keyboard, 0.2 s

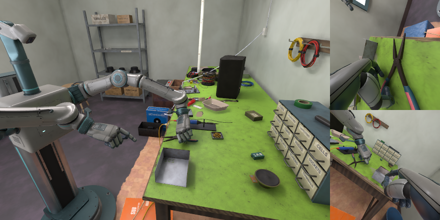R -190 418 533, 29 95 11, 95 -28 -14, 0, tips 33 78 94, 29 110 116, 6 29 74, -8 26 69, -19 29 64. L 104 518 686, 48 87 -14, 42 -9 90, 13, tips 17 -26 104, 17 -70 105, 6 -36 86, -8 -32 78, -19 -32 71. Camera 521, -1 44 90, 100 3 0

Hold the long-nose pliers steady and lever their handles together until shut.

L> a1 f2 w1 index 0 0 1
